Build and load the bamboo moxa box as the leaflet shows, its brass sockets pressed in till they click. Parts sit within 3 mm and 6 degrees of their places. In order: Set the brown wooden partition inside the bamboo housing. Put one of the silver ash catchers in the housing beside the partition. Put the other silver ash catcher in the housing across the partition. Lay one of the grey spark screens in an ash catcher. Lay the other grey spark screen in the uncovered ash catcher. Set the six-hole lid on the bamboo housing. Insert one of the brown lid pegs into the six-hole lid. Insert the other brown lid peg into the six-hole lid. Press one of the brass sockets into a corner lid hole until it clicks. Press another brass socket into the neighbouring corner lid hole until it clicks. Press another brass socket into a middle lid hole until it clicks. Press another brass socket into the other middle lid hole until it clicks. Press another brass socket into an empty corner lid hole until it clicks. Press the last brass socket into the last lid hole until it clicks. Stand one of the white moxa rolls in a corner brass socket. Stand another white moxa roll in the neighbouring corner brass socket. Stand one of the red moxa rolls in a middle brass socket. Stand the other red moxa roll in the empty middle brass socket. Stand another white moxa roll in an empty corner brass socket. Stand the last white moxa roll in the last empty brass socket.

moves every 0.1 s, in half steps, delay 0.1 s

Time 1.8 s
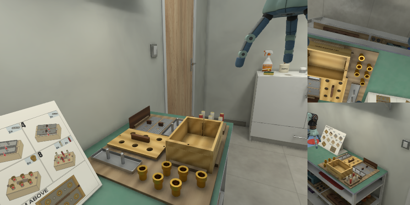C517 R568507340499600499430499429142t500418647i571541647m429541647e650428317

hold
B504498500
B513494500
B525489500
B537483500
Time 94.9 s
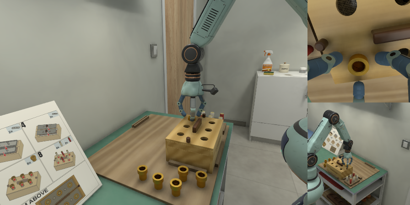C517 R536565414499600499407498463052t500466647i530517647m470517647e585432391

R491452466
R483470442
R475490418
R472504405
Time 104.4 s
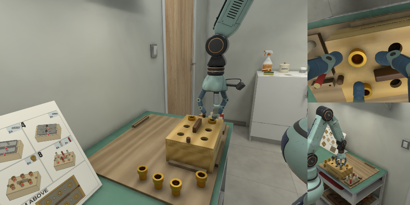C517 R554559402498600499406498467052t500466647i530517647m470517646e597423383

R466486420499526498500
R462496408500530500500
R460500407500532500500
R460500407499532498500
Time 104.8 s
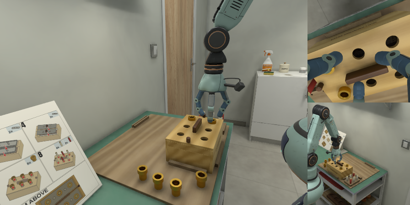C517 R545557383499600500401499488052t500466647i530517647m471517646e595423375

R461504404499534498500
R461510404497534500500
R462522408498532501500
R461536411498530501500
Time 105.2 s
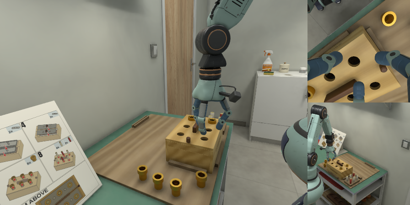C517 R537559362499600500401499513052t500466647i530517647m471517646e587426367

R466554420498526501500
R472570435499522498500
R481576456499516498500
R489574476498508501500
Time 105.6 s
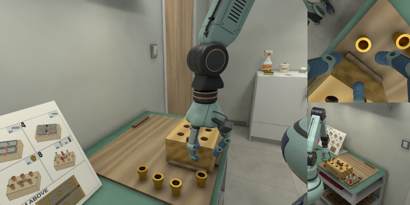C517 R530573348501600500405501530052t500466647i530517647m471517646e573435359

R497556490
R500534497498502501500
R500516500
R500506500
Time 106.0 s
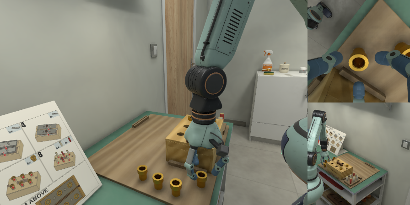C517 R530581347500600500405500532052t500466647i530517647m471517646e567441358

hold
hold
R500512500t500507500i494497500m504497501
R500524500t500513500i489494500m510494501
R500518500t500513500i489493500m510494500
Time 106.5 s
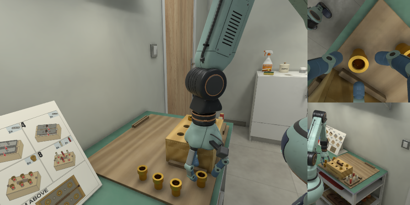C517 R530583347500600499405500532047t500469647i527516647m472516647e565443358

R500506500i490494500m511494500
Rt500509496i489493495m511494495
Rt500519490i477487486m523487486
Rt500529482i466481473m534480473
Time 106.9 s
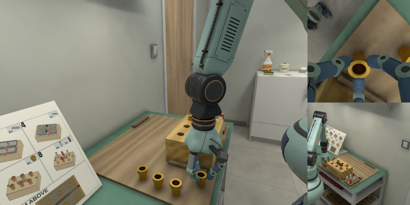C517 R530585347500600500405500532026t500479646i518510647m481511647e564443357

Rt500530482i465480472m536479472
Rm535480472
R500498500
R500488500
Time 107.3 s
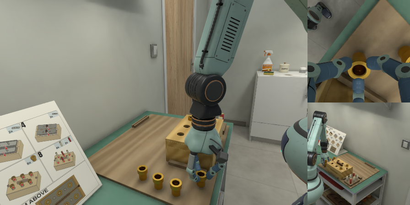C517 R530585347500600500405500532024t500481645i517511646m482510646e564443357

R501474502
R502452503
R503430508
R506416518500502500500
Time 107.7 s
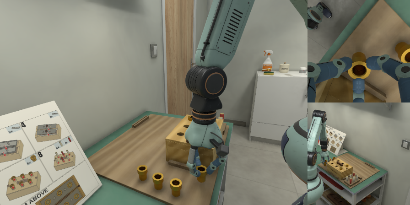C517 R530574347500600499405500532024t500481645i517511646m482510646e572436359

R512412531500504500500
R519420551500506500500
R526434569502508499500
R531458582502510499500
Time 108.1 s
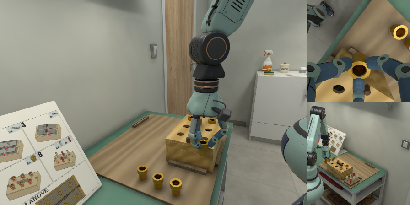C517 R533559356499600499406499535024t500481645i517511646m482510646e587426365

R534480590500510500500
R534494593500510500500
R534500593502512499500
R532510584502510499500
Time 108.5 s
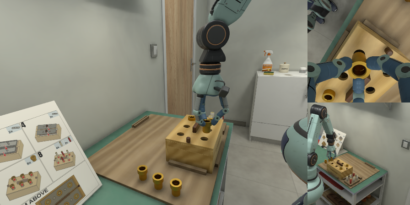C517 R541554375499600499409499542024t500481645i517511646m482510646e595422373

R528520572502508499500
R516522543502506499500t500528483i467478473m536480472
R508522519
R502514506
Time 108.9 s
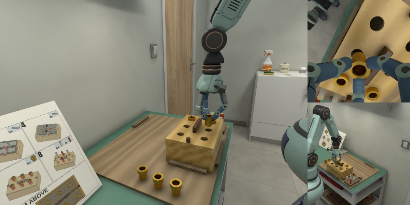C517 R546558388499600499412500547024t500481645i517510646m482511646e593424378

hold
hold
R502506499501500502500
R502512499
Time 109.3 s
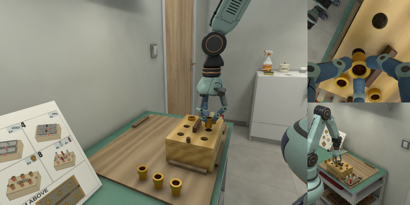C517 R547559389499600500412499547024t500481645i518510646m482511646e593424378

R502516499501500502500i465480472m534479472
R500518500
R500520500
R500520500
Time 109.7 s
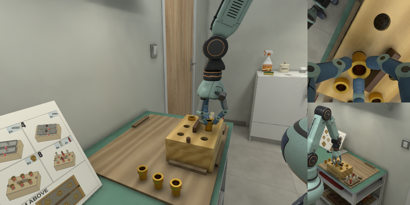C517 R547563389498600500412498547024t500481645i517510646m482510646e590426379

R500522500
R500520500
hold
R500502500
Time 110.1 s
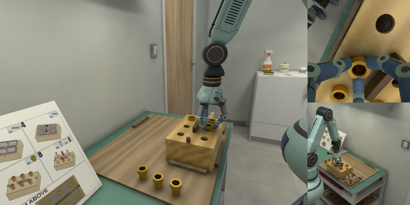C517 R547568389498600500412498547024t500481645i517510646m482510646e586428380

hold
hold
R500506500t500535476i460475461m542477461
R500514500t500536474i458475458m543476458
R500520500t500537474
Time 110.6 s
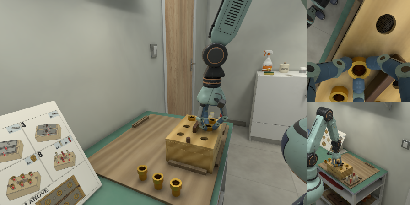C517 R547569389498600500412498547023t500481645i517510645m482510645e586428380

R500526500
R500532500
R498536501
R498538501
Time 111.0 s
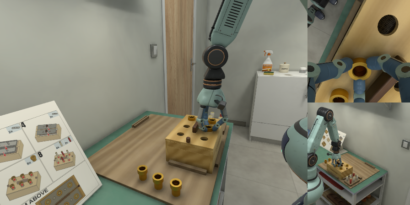C517 R547569388498600500412498547023t500482644i517511645m482511645e585429381

hold
hold
R498524501t500532479i461476465m539476466
R498512501t500529482i463478470m537477470
R498500501t500527484i465479473m535478473
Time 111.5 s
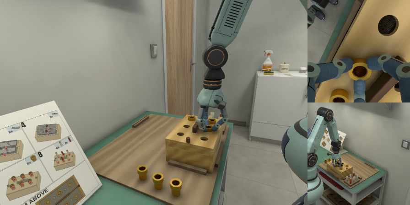C517 R547569388498600500412498547023t500482644i517511645m482511645e585429380

R498490501t500527485i466480475m534479475
R500490500t500526485i467481476m533480476
R500492500i468481476m532481476
Rt500525486i468481477m532481477
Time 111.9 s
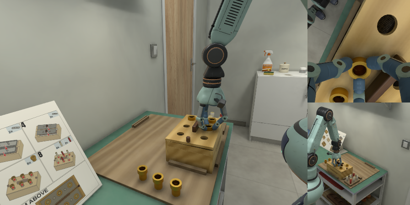C517 R547568388498600500412498547024t500481645i517511646m482511646e586428380

Ri469482477
Ri469482478m531482478
R500500500t500519490i476486485m525486485
R500504500t500507497i491495496m509495496
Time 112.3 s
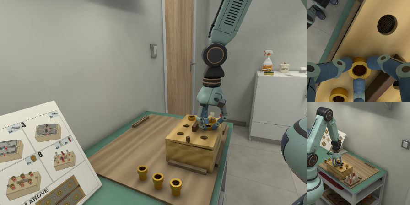C517 R547568388498600500412498547024t500481645i518511646m482511646e586428380

R500508500t500499500i501500500m499500500
R500506500t500497500i502501500m498501500
Rt500496500i504502500m496502500
Rt500487500i511506500m490506500
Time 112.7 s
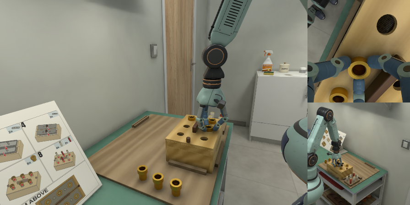C517 R547569389498600500412498547030t500478646i520512646m479512646e586428380

R500500500t500487500m490506500
R500488500t500491500i507504500m493504500
R500476500t500498501
R499466498t500500501
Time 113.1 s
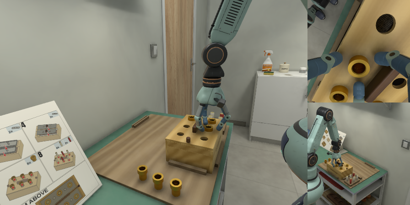C517 R547566389498600500412498547052t500466646i529517646m470517646e588427380

R494462495
R472470484
R447482471500498500500
R424494458499496498500
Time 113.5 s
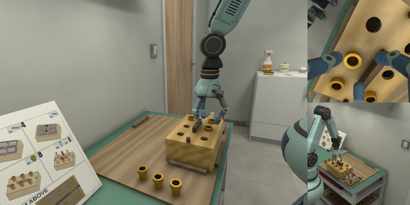C517 R541559385498600500412498547052t500466647i530517646m470518646e590425377

R412500449499496498500
R408500447500496500500
R405500447500496500500
R405502447498496501500
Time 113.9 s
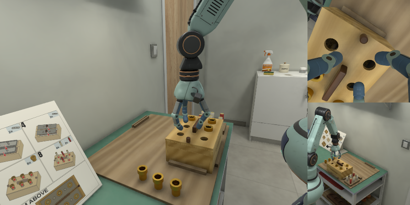C517 R520559374500600500410500544053t500466647i530517646m470518646e578432372

R408506447498496501500
R407514448498496501500
R409524449498496501500
R416540451500496500500
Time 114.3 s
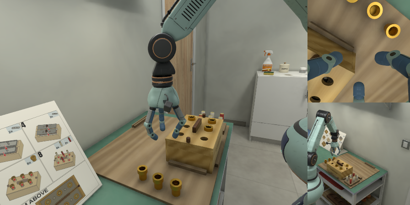C517 R500562363500600499409500541053t500466647i530517646m470518646e565443367

R425556459
R447570471500498503500
R468574482
R484556492
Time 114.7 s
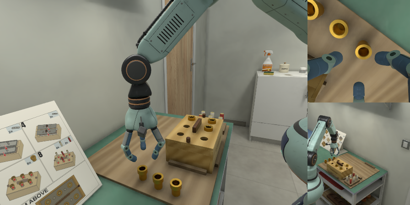C517 R487576356500600500408500540053t500466647i530517646m470518646e553458363

R493536498
R500518500
hold
hold
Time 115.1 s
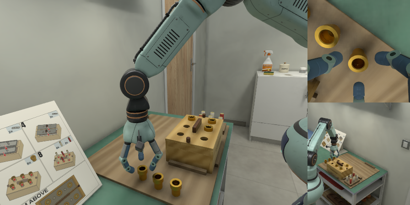C517 R486581355499600500408500540053t500466647i530517646m470518646e551461362

hold
R500514500t500512500i491495501m509494501
R500524500
R500518500t500513500i490494500m510494500
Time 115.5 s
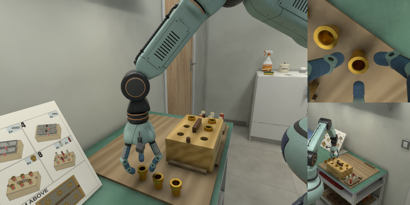C517 R486584355499600500408500540038t500474647i524514647m475514647e550463362

Rt500506500i493496500m507496500
Rt500505500i495497500m505497500
Rt500506498i493496497m507496497
Rt500518491i479488487m522488487
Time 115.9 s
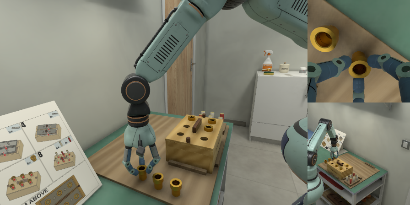C517 R486584355499600500408499540027t500480647i519511648m480511648e550463362

Rt500527483i467481475m533481475
Rt500530481i465480472m535480472
R500498500i465480472m535480472
R500490500i465479472m535479472
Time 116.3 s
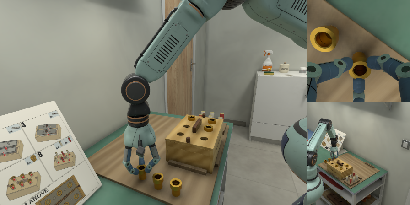C517 R486584355499600500408500540024t500482646i518511646m482511646e550463362

R501476502499498498500
R505452506499496498500
R510432513500494500500
R525424526500486500500
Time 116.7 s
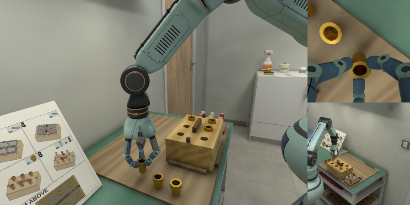C517 R487575357500600499407500537024t500482646i518511646m482511646e554456363

R539424541500476500500
R548436552500470500500
R553454558502468499500
R555468558502466499500
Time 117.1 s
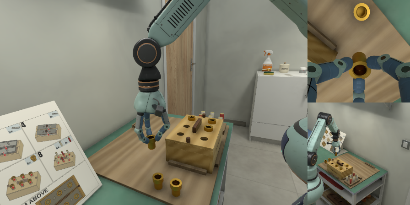C517 R498561367499600499401499517024t500482646i518511646m482511646e565443369

R555476558500466497500
R557482560500466497500
R554484559500466500500
R554484559500466500500
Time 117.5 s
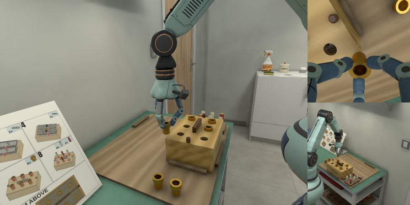C517 R510556380499600499400499490024t500482646i518511646m482511646e574435375

R557484560502466499500
R555486558502466499500
R554492557502468499500
R546508550502472499500
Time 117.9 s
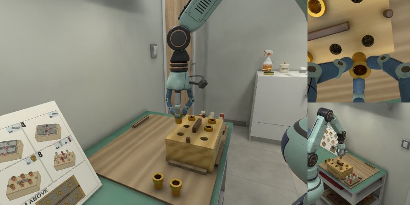C517 R523554393499600499406499465024t500482646i518511646m482511646e583430380

R535520539500478500500
R520524522499486498500
R507524509
R502516503502498499500
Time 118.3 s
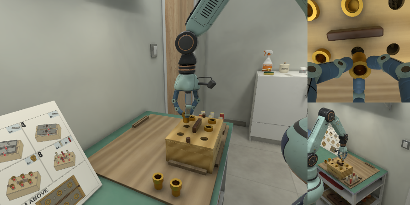C517 R528559398500600499411499455024t500482646i518511646m482511646e583431383

hold
hold
R501504502500502503500
R502512503498502507500
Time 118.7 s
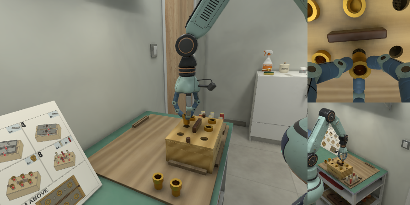C517 R528560399499600499411499455024t500482646i518511646m482511646e583431383

R503516500
R502518499
R500520500
R500520500
